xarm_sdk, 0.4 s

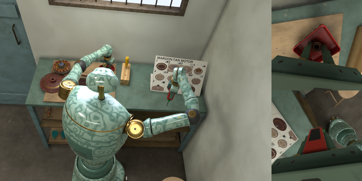R 479 -298 297, 1 0 -100, -96 -28 -1, 42. L 631 322 38, 1 0 -100, 17 -99 0, 33. Base. Camera -551 -440 1547, 58 23 -79, 49 -86 11
right.set_servo_cartesian([478.9, -298.3, 296.6, -179.7, 0.1, -73.6])
right.set_gripper_position(323)
left.set_servo_cartesian([631.4, 321.8, 38.0, 179.8, -0.4, 9.8])
left.set_gripper_position(255)
base.move(0.0, 0.0, 0.0)

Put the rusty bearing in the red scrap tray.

right.set_servo_cartesian([479.1, -297.8, 297.9, -179.6, 0.1, -73.6])
right.set_gripper_position(247)
left.set_servo_cartesian([632.4, 321.7, 38.3, 179.7, -0.4, 9.8])
left.set_gripper_position(355)
